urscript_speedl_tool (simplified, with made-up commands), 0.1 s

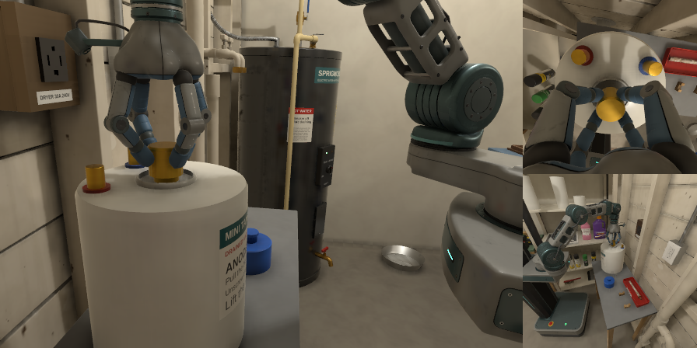R -125 110 450, 1 100 1, 66 -1 75, 36, tips 0 -26 155, 28 0 156, 0 29 156, -27 0 156. Camera 399, 1 29 96, 100 -4 0

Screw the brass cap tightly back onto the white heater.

speedl(in_tool([0.000, 0.000, 0.000, 0.01, -0.05, 0.21]), a=5)
rq_move(220)
set_thumb([0.000, 0.000, 0.000])
set_index([0.000, 0.000, 0.000])
set_middle([0.000, 0.000, 0.000])
set_ring([0.000, 0.000, 0.000])
